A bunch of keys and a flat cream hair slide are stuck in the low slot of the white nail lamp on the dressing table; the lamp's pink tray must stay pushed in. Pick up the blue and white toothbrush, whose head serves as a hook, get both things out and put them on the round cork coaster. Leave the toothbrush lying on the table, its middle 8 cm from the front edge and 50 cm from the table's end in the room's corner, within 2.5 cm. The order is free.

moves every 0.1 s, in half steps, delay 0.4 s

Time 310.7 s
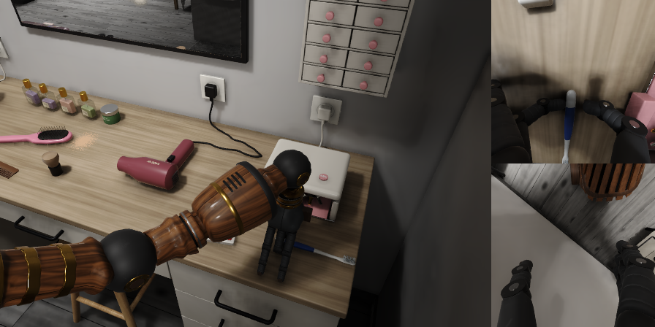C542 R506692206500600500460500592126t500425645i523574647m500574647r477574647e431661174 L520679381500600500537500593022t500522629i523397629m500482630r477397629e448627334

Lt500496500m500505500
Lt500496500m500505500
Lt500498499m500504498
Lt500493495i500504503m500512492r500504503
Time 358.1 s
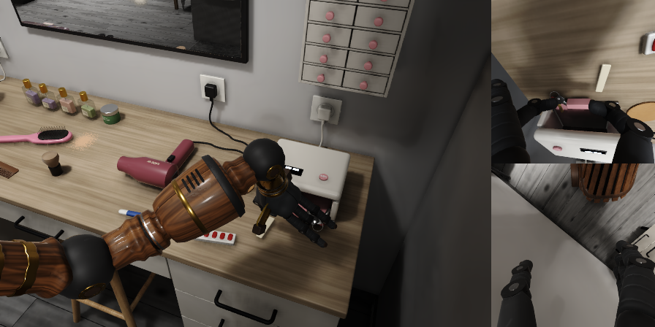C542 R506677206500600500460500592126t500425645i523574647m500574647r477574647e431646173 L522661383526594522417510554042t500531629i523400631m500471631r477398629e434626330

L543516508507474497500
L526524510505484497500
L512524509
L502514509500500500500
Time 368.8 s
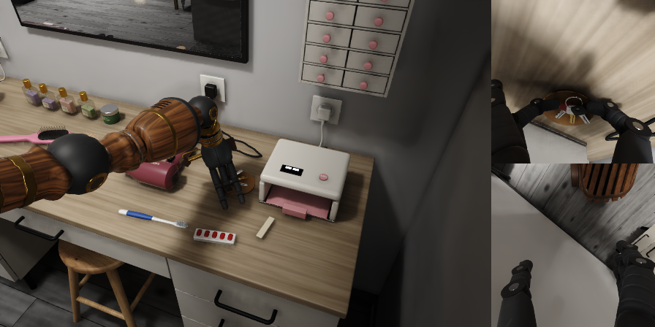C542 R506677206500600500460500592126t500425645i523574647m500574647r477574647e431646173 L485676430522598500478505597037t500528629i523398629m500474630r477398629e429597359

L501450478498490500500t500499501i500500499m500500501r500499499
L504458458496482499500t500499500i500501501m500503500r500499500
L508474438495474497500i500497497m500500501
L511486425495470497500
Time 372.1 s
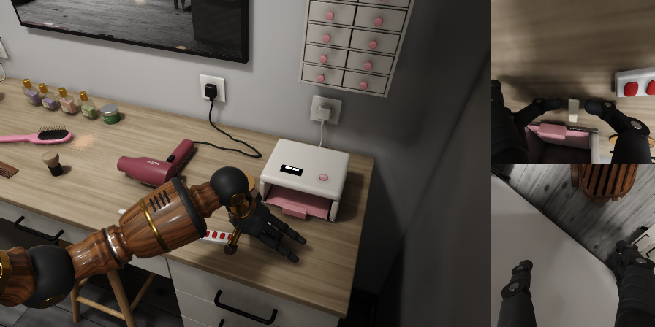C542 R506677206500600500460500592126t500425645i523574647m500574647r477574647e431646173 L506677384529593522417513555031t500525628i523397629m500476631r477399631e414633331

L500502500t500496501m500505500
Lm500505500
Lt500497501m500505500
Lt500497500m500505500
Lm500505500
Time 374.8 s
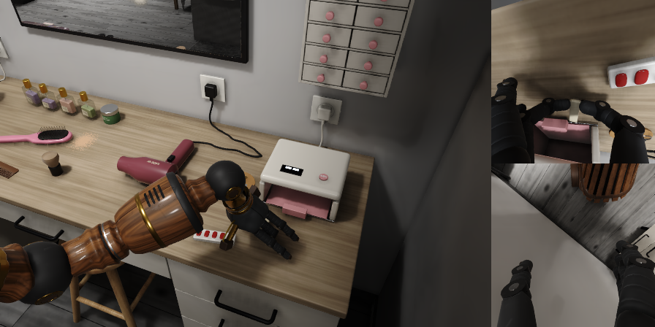C542 R506677206500600500460500592126t500425645i523574647m500574647r477574647e431646173 L504672384530593520421513560011t500518628i523411640m500489630r477417643e412632332

L470492540500536500500i500498498m500504498r500501500
L473494543502536500500i500501500m500505498
L475498545502534500500i500501501
L478500548502534500500i500504503m500506497r500502501
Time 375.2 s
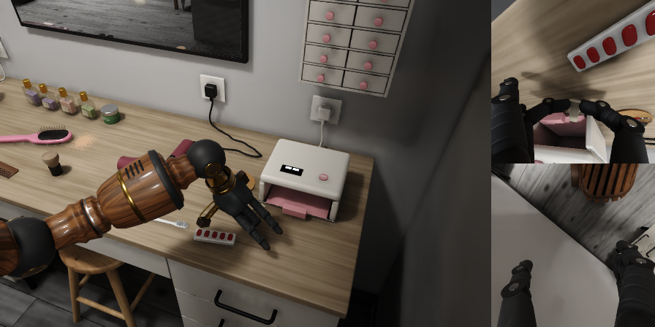C542 R506677206500600500460500592126t500425645i523574647m500574647r477574647e431646173 L497669391534593512438513578011t500518628i523412641m500489630r477416642e404628342

L482502551502536500500i500505503m500505498r500503501
L481504553502536500500i500501500m500505497
L484506552504536501500t500496498i500499499m500506497r500503501
L483506554504536501500t500495498i500501500m500507496r500502501
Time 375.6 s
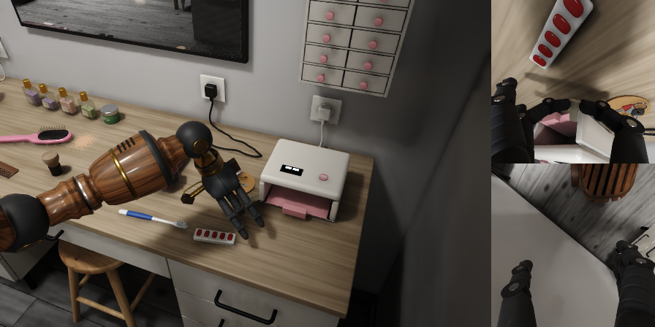C542 R506677206500600500460500592126t500425645i523574647m500574647r477574647e431646173 L492668400536593503461512591011t500518628i523411640m500489630r477417643e400621349

L483506554504534501500i500504502m500508496
L486508552504534501500t500494497m500509495r500501501
L489516538502526500500i500505502
L493522523502516500500t500493497i500504502m500510495
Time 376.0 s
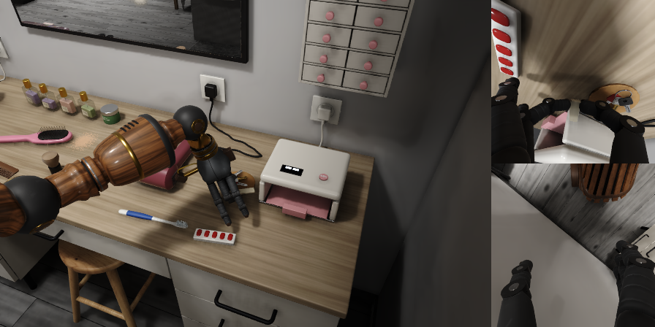C542 R506677206500600500460500592126t500425645i523574647m500574647r477574647e431646173 L488669412536593495487510599011t500518628i523413641m500489630r477421644e404615354

L496526509502508500500t500494497i500504502m500509496r500501501
L500522502t500494498i500503501m500507497
L500512500t500497498m500504498
Lt500496499i500499500m500505498r500498499
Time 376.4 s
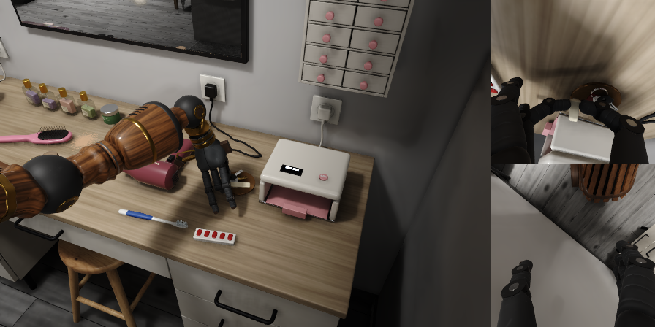C542 R506677206500600500460500592126t500425645i523574647m500574647r477574647e431646173 L485672421534593488509509599011t500518628i523419644m500489630r477422645e415607358

Lt500496498m500507497
Lt500495498i500501501m500508496r500499499
Lt500495497m500509495
L500500500500500500500t500494497i500501500r500501500
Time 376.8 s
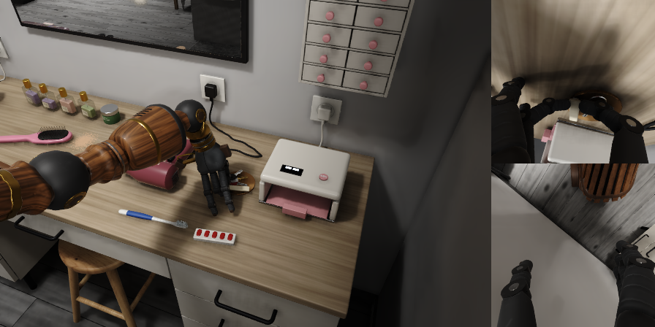C542 R506677206500600500460500592126t500425645i523574647m500574647r477574647e431646173 L485675422534593488512509599011t500517629i523420644m500489631r477422645e419605359

Li500502500
Li500502501r500501501
hold
L500500500
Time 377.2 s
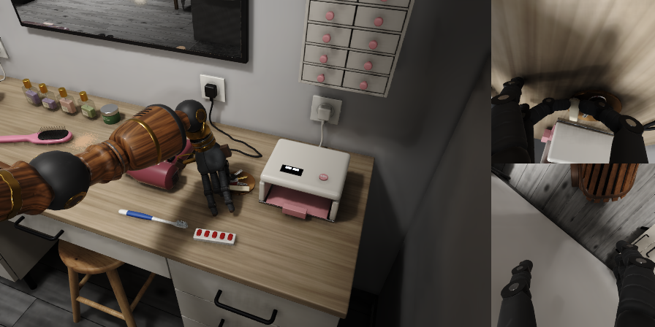C542 R506677206500600500460500592126t500425645i523574647m500574647r477574647e431646173 L485675422534593488511509599011t500517629i523419644m500489631r477421644e419605359

hold
L500500500
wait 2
Lt500497499m500505498
Lt500499500i500501500m500501500
Lt500501500i500499500m500499500
Lt500503500i500499500m500497500
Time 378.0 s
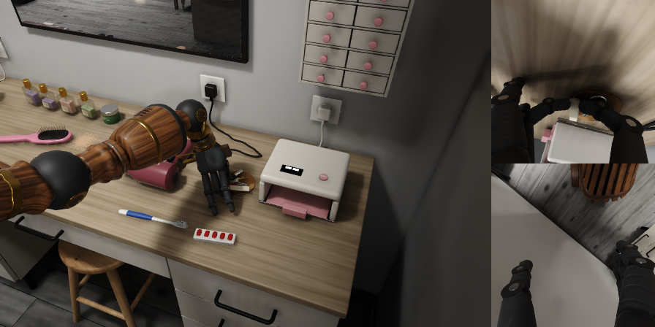C542 R506677206500600500460500592126t500425645i523574647m500574647r477574647e431646173 L485675422534593488512509599011t500517629i523420644m500489631r477422645e419605359

Lt500505500i500500501m500496500
Lt500506500i500497498m500493500r500494497
Lt500506501i500491494r500486492
Li500481487r500483490
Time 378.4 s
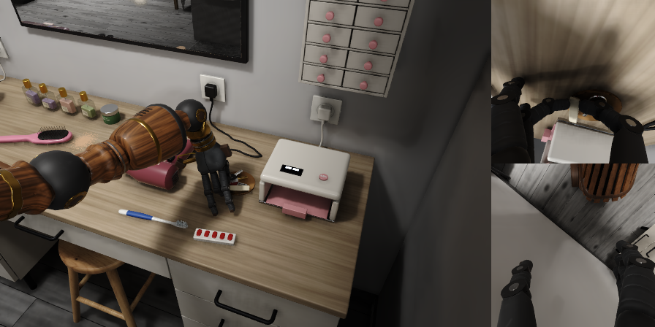C542 R506677206500600500460500592126t500425645i523574647m500574647r477574647e431646173 L485675422534593488511509599012t500517629i523419644m500488631r477422645e419605359

Lt500504501r500484490
Li500488491r500488491
Li500495495r500492493
Lr500496496
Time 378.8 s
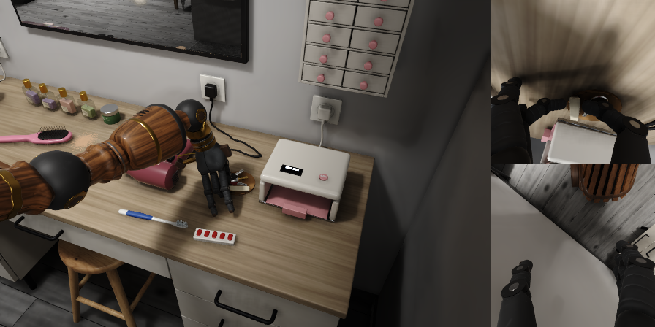C542 R506677206500600500460500592126t500425645i523574647m500574647r477574647e431646173 L485675422534593488511509599023t500522629i523414641m500482631r477414641e419605359

Lt500501501i500496497
Li500498498r500493494
Lt500500501i500496496
Li500498498r500496496
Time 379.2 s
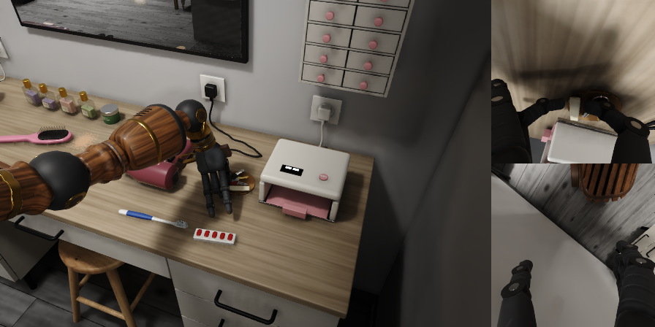C542 R506677206500600500460500592126t500425645i523574647m500574647r477574647e431646173 L485675422534593488511508599025t500524629i523401632m500481631r477402633e419605359

Lt500500501
L500494500t500500501
L498482500502500500500
L497466495t500498500
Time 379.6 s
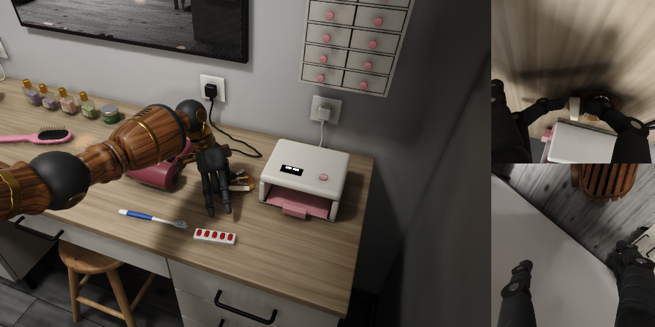C542 R506677206500600500460500592126t500425645i523574647m500574647r477574647e431646173 L485675422534593488511508599025t500524629i523399630m500481631r477397629e419605359

L493448488500498500500t500497500
L487436478
L479428466
L475428457
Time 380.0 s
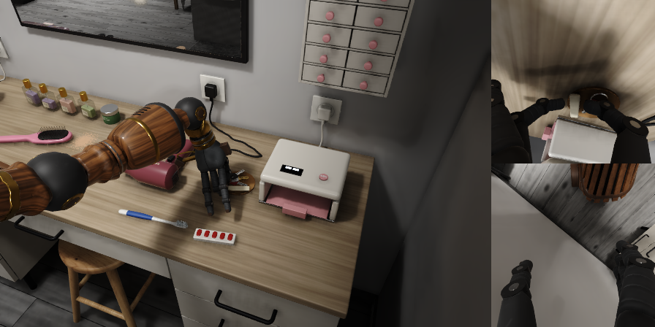C542 R506677206500600500460500592126t500425645i523574647m500574647r477574647e431646173 L485673422533594489511507599025t500524630i523397629m500481631r477398629e417606359

L473430457
L478440462
L484456472
L490472483
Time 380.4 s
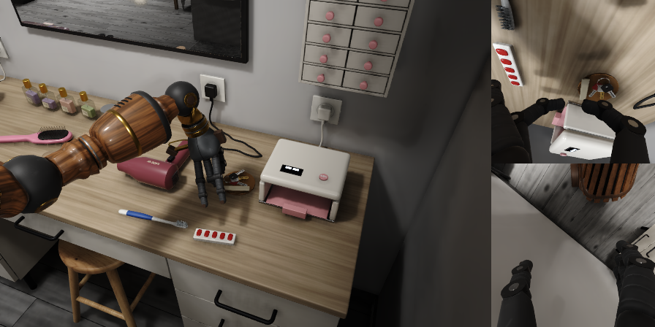C542 R506677206500600500460500592126t500425645i523574647m500574647r477574647e431646173 L481659416533594490510507599023t500521629i523397629m500481631r477398629e405608360

L496488493
hold
hold
hold
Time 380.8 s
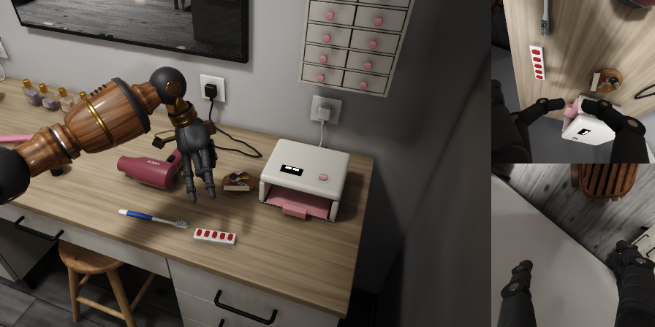C542 R506677206500600500460500592126t500425645i523574647m500574647r477574647e431646173 L477647409533594490510507599022t500521629i523397629m500481631r477398629e392606362

hold
hold
hold
hold
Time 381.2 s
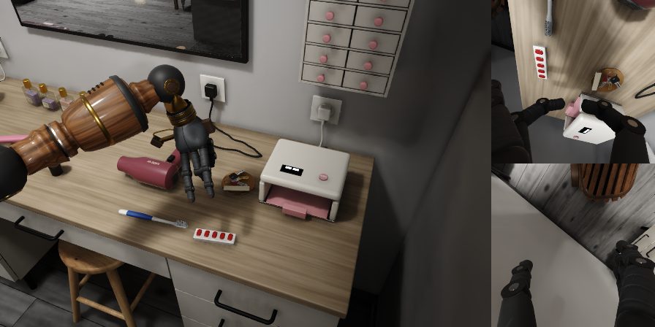C542 R506677206500600500460500592126t500425645i523574647m500574647r477574647e431646173 L477647409533594489511508599022t500521629i523397629m500481631r477398629e390605363

hold
hold
hold
hold
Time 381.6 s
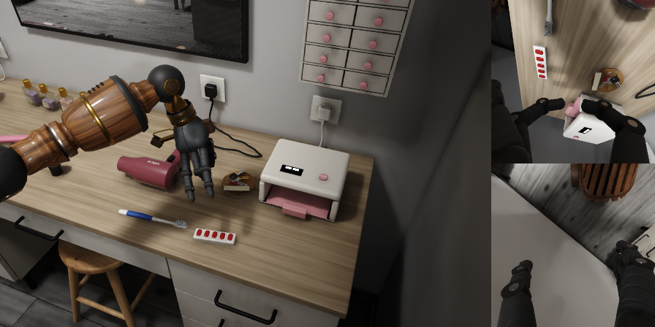C542 R506677206500600500460500592126t500425645i523574647m500574647r477574647e431646173 L477647409533594489511508599022t500521629i523397629m500481631r477398629e391605363

hold
hold
hold
hold
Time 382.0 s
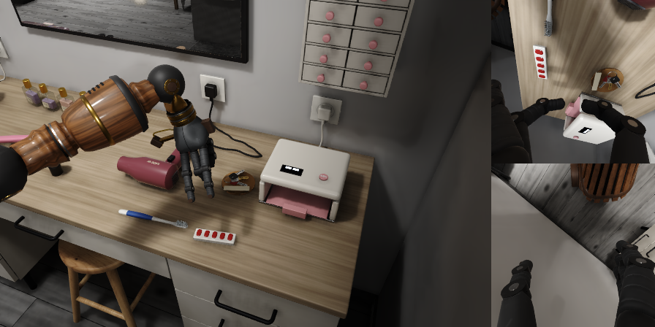C542 R506677206500600500460500592126t500425645i523574647m500574647r477574647e431646173 L477647409533594489511508599022t500521629i523397629m500481631r477398629e391605363

done
